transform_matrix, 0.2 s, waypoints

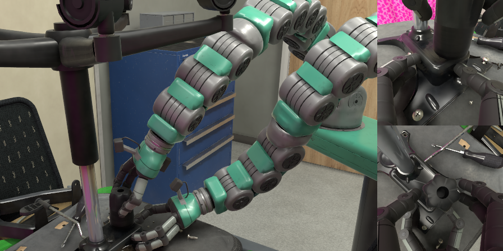R 818 -63 836, 46 -22 -86, -21 -97 14, 55, tips 0 -37 145, 12 35 147, -12 35 147. L 793 -46 763, 95 -13 -29, -14 -99 0, 52, tips 0 29 145, 12 -37 147, -12 -45 146. Camera 1036 697 1281, -42 -85 -33, -90 44 1
right matrix: 0.861 -0.213 0.462 0.818 -0.119 -0.967 -0.225 -0.063 0.494 0.139 -0.858 0.836; gripper: 0.055; thumb: 0.000 -0.037 0.145; index: 0.012 0.035 0.147; middle: -0.012 0.035 0.147
left matrix: 0.288 -0.140 0.947 0.793 -0.038 -0.990 -0.135 -0.046 0.957 0.002 -0.290 0.763; gripper: 0.052; thumb: 0.000 0.029 0.145; index: 0.012 -0.037 0.147; middle: -0.012 -0.045 0.146

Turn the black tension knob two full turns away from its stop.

right matrix: 0.857 0.072 0.510 0.818 0.128 -0.989 -0.077 -0.064 0.498 0.131 -0.857 0.837; gripper: 0.057; thumb: 0.000 -0.038 0.146; index: 0.012 0.037 0.147; middle: -0.012 0.036 0.147
left matrix: 0.287 -0.146 0.947 0.794 -0.040 -0.989 -0.141 -0.047 0.957 0.003 -0.290 0.763; gripper: 0.038; thumb: 0.000 0.026 0.144; index: 0.012 -0.031 0.146; middle: -0.012 -0.039 0.146
